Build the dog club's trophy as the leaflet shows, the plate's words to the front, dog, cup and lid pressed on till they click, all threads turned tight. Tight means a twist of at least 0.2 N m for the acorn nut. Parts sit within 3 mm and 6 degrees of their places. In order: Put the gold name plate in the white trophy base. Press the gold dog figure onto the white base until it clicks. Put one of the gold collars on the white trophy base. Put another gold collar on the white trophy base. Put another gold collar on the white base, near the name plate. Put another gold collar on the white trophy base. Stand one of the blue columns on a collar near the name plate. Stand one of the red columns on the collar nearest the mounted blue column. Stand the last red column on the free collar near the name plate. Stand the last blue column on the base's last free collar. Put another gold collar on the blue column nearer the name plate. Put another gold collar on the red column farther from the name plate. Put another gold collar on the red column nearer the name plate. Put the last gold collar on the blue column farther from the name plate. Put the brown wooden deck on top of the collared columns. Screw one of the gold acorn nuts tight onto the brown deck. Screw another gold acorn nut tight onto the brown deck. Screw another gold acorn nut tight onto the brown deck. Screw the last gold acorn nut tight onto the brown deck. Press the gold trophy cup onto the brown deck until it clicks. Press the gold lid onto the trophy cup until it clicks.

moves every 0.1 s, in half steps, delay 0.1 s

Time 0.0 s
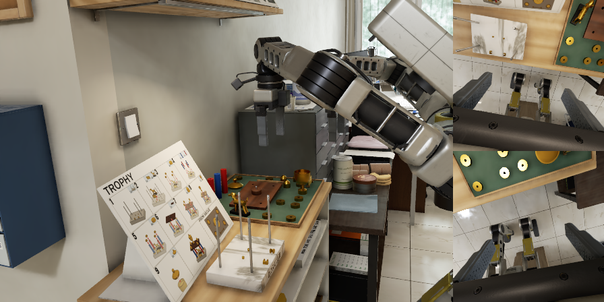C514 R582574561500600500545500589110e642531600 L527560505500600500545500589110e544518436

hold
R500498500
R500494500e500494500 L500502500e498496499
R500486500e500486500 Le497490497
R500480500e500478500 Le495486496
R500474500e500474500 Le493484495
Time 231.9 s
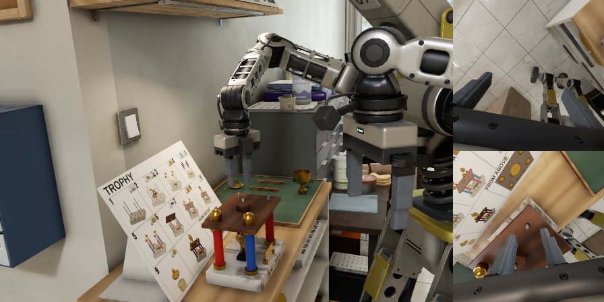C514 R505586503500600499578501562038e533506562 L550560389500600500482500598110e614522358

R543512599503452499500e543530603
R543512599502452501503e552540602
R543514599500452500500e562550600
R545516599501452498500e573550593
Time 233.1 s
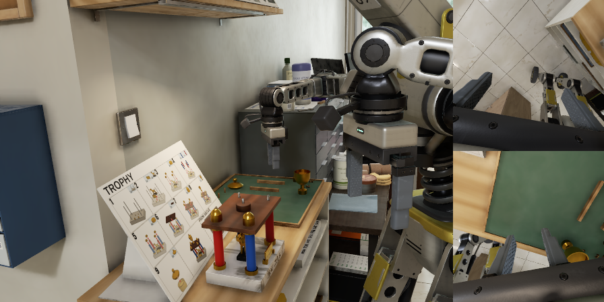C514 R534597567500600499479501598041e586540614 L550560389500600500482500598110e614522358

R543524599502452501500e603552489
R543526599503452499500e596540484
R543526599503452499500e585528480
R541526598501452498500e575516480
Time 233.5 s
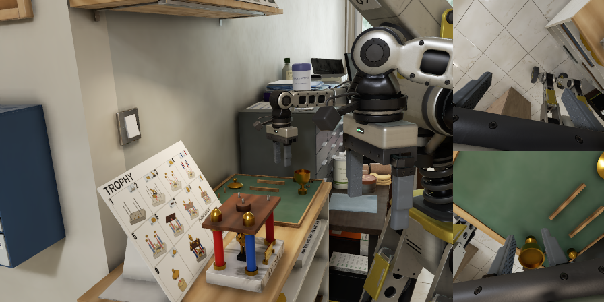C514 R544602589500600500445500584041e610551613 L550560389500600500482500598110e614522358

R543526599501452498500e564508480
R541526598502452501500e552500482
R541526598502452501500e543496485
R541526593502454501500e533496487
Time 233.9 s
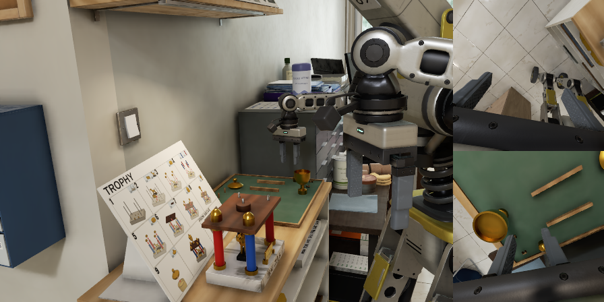C514 R553608610500600500419500559041e624554608 L550560389500600500482500598110e614522358

R536524583502458501500e521496491
R527524562500468500500e510498495
R515526534500482500500e503498499
R506522513503492499500e500500500
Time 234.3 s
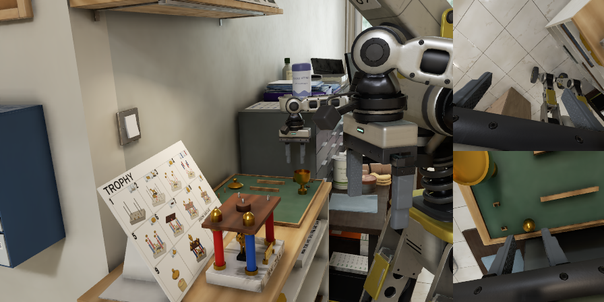C514 R560613626500600499406500535041e629553606 L550560389500600500482500598110e614522358

R500510504e500502500
hold
hold
hold
R500516500
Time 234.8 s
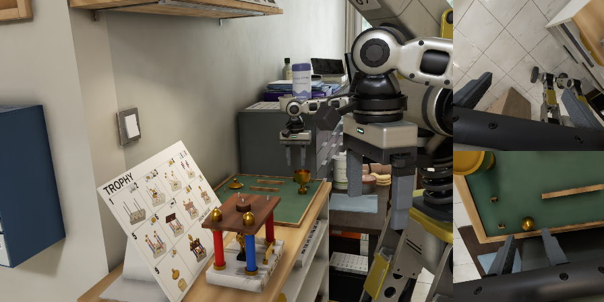C514 R561615627500600500406500533041e629553606 L550560389500600500482500598110e614522358

R501536498497500501500
R500552500
R498560499e492516499
R500552500e492516499
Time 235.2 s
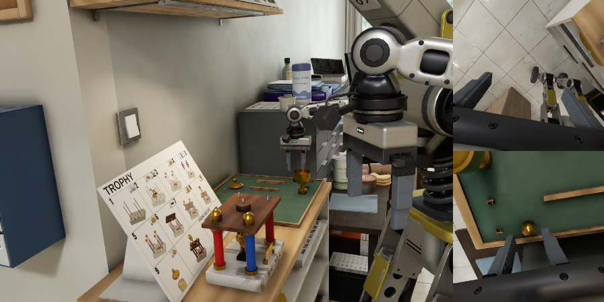C514 R561622627500600499406500533041e628554606 L550560389500600500482500598110e614522358

R500536500e496510499
R500518500
hold
hold
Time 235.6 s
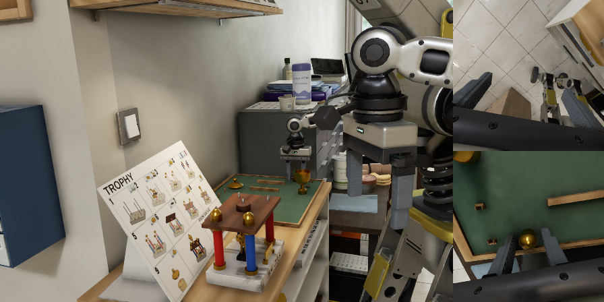C514 R560631627500600499406500533041e627557606 L550560389500600500482500598110e614522358

R500500500500500500477
hold
R500500500
hold
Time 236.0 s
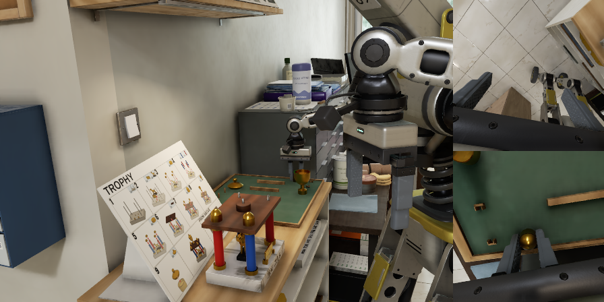C514 R560631627500600499406500533024e627557606 L550560389500600500482500598110e614522358

R500496500500500500492
R500480500
R499462497500498500500
R493460486500490500500
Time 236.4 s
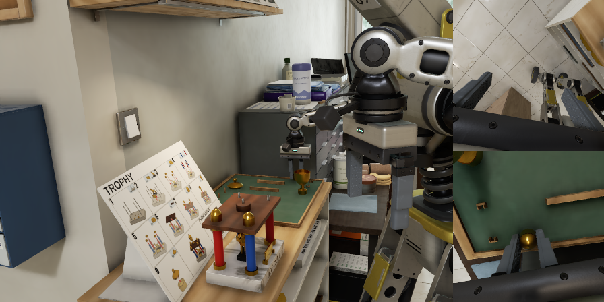C514 R560628627500600499405500533024e627556606 L550560389500600500482500598110e614522358

R482468476500482500500
R472476463500472500500e484494509
R466482454500466500500e479498509
R463484451500464500500e471494512
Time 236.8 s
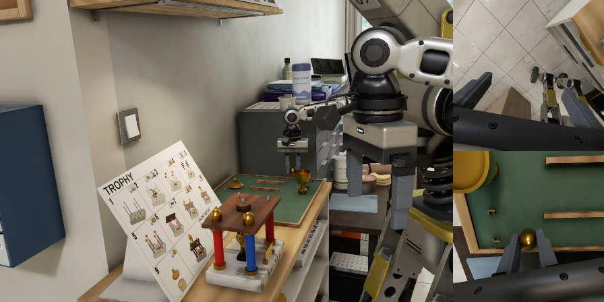C514 R556621620500600500401500517024e626553607 L550560389500600500482500598110e614522358

R461484450500462500500e466490515
R461484450500462500500e464492514
R461484450500462500500e463492513
R462484449500462500500e458490514
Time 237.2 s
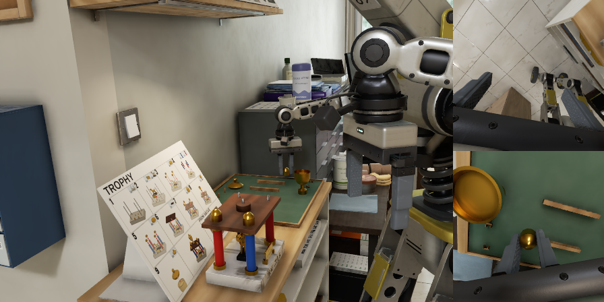C514 R547618609500600500401500488024e620552610 L550560389500600500482500598110e614522358

R462484449498462499500e456490513
R461484450498462499500
R461484450499462502500
R461484450499462502500
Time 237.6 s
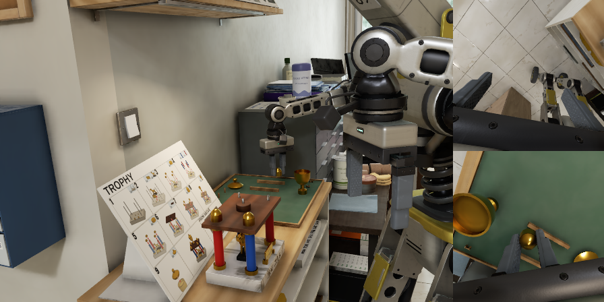C514 R539614598500600499408500460024e610549613 L550560389500600500482500598110e614522358

R461484450500462500500
R461484450500464500500
R463484451500464500500
R464484449500462500500
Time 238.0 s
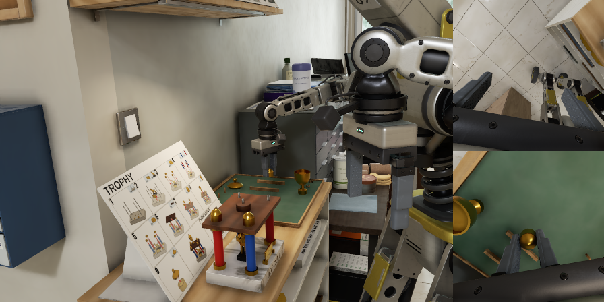C514 R531611588500600500423500436024e598544615 L550560389500600500482500598110e614522358

R465484447500462500500
R469484447498462499500
R471484448498462499500
R474484447500462500500
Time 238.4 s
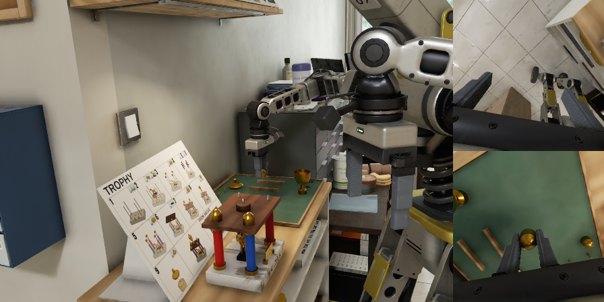C514 R523607576501600500445500416024e584539614 L550560389500600500482500598110e614522358

R476484446499462502500
R479482444499462502500
R483482446500462500500
R488484444500464500500
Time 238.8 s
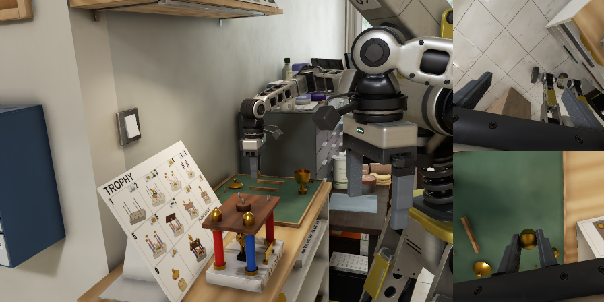C514 R518604564500600500472500404024e573534611 L550560389500600500482500598110e614522358

R490484442500464500500
R493484441498462499500
R496484440498462499500
R498484439500462500500
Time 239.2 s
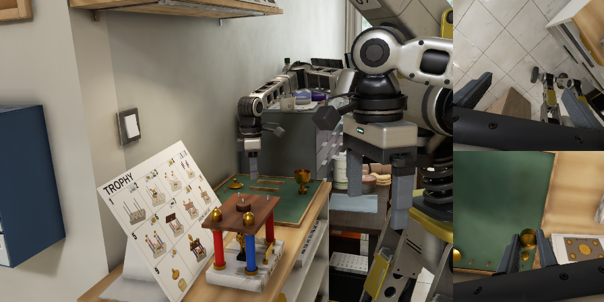C514 R516600551501600500500500400024e562530606 L550560389500600500482500598110e614522358

R501484438500462500500
R505484438500462500500e457478466
R505484438500462500500e458478464
R505482438497462501500e462478461
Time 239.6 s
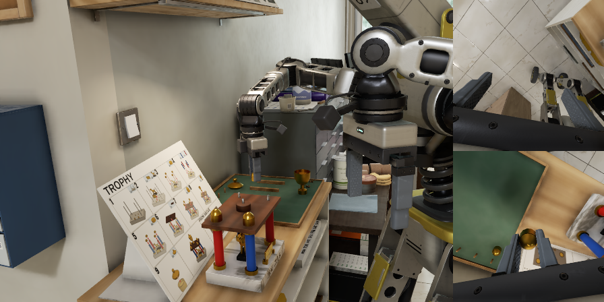C514 R517597538501600501529500404024e552526599 L550560389500600500482500598110e614522358

R508484436498464499500
R508484436500464500500
R507484438500462500500
R507484438500462500500
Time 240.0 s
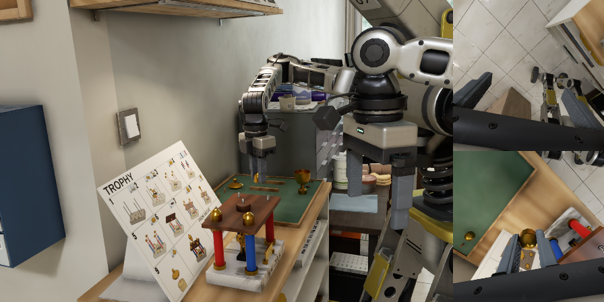C514 R518593524500600500555500416024e544522590 L550560389500600500482500598110e614522358

R507484438500462500500
R506484436498462499500
R506484436498462499500e472482446
R505484438500462500500
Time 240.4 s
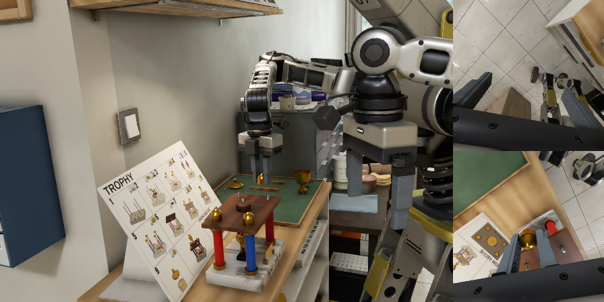C514 R520590510501600500576500436024e536520580 L550560389500600500482500598110e614522358

R507484438500464500500
R507486445500468500500
R506490453500472500500
R504504469497482501500
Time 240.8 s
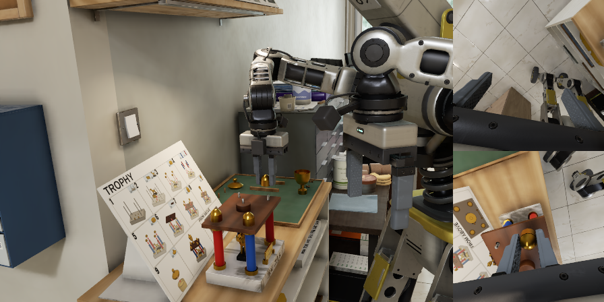C514 R521586497500600501591500458024e531517568 L550560389500600500482500598110e614522358

R501516486497490501500
R500514496
hold
hold
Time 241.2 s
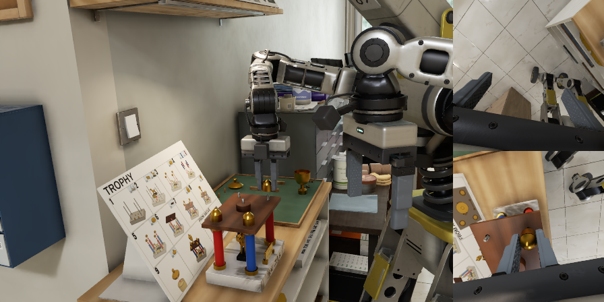C514 R521589494500600500593500464024e529518564 L550560389500600500482500598110e614522358

hold
R500508500503500499500
R500516500504500500500
R501520498
R503518499
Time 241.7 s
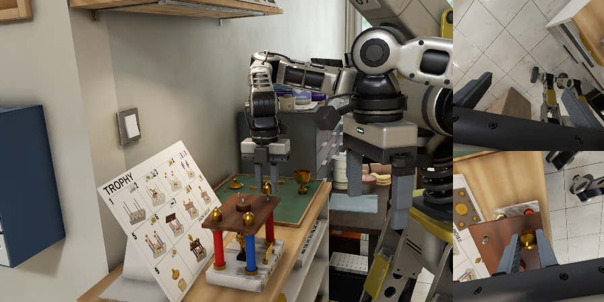C514 R521591494500600502593500464024e528519563 L550560389500600500482500598110e614522358

R502516501
R500514500
hold
R500502500
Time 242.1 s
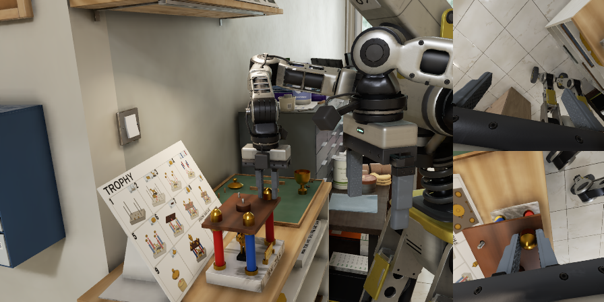C514 R521594494500600502593501464024e528521562 L550560389500600500482500598110e614522358

hold
hold
R500500500500546500505e501490496
R500500500500592500500
R500500500500606500500e502490501
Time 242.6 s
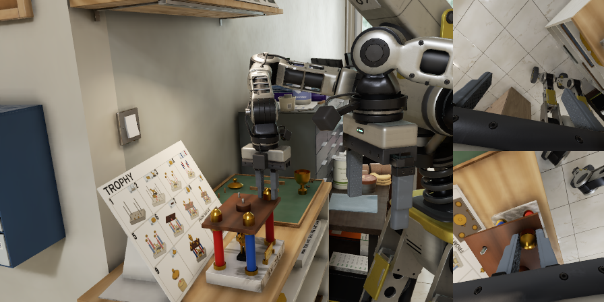C514 R521594494501600502582501443025e528520562 L550560389500600500482500598110e614522358

R500500500500606500500
R500500500500608500500e503490499
R500500500500608500500
R500500500500608500500e504486501
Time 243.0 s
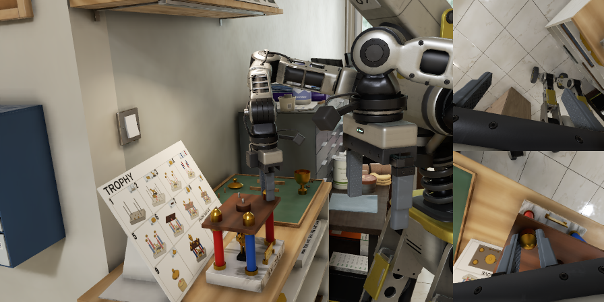C514 R521594494502600501516500401025e528518562 L550560389500600500482500598110e614522358

R500500500500608500500
R500500500500608500500
R500500500500608500500e504488501
R500500500500608500500
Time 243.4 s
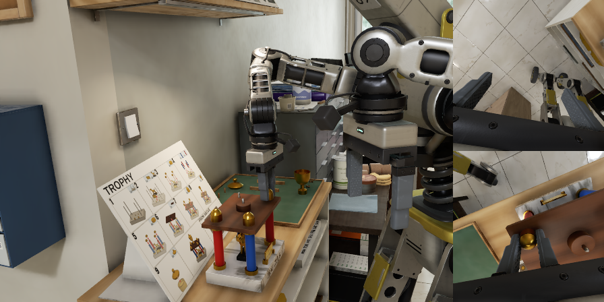C514 R521594494502600499439500421025e529516562 L550560389500600500482500598110e614522358

R500500500500608500500e504484495
R500500500500610500500
R500500500500610500500
R500500500500608500500e504482491
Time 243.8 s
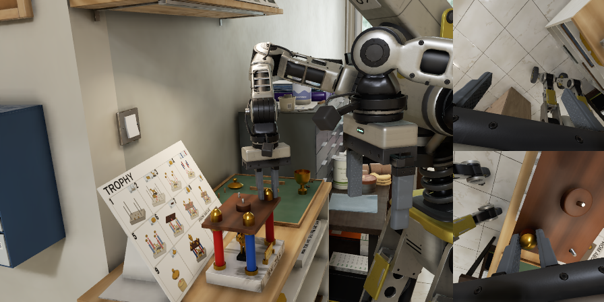C514 R521594494500600498400500491025e530513562 L550560389500600500482500598110e614522358

R500500500500608500500
R500500500500608500500
R500500500500608500500e505480487
R500500500500608500500
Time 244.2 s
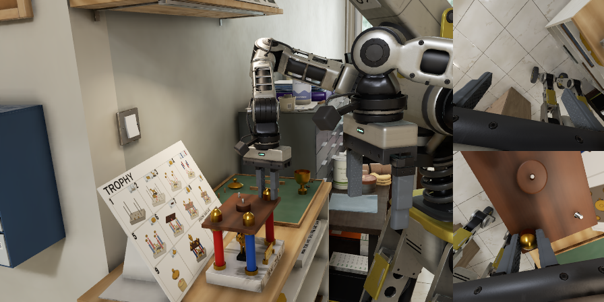C514 R521594494499600498425500566025e530510560 L550560389500600500482500598110e614522358

R500500500500608500500
R500500500500608500500e505480483
R500500500500608500500
R500500500500608500500
